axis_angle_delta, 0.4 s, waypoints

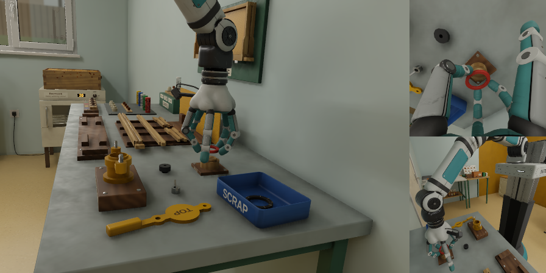R 716 157 57, 0 0 -100, 96 -28 0, 43, tips 0 -29 145, 104 -34 136, 17 24 146, -18 24 145, -105 -35 136. Base. Camera 371 -467 257, 45 86 -24, 89 -45 6

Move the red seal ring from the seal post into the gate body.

position: -4.6 -1.2 6.2; rotation: -0.03 -0.03 1.00 1.9; gripper: 2.6; thumb: 0.0 0.3 -0.1; index: -1.1 0.3 0.7; middle: -0.2 -0.3 -0.1; ring: 0.2 -0.3 -0.1; little: 0.6 0.2 0.4
base: 0.0 0.0 0.0
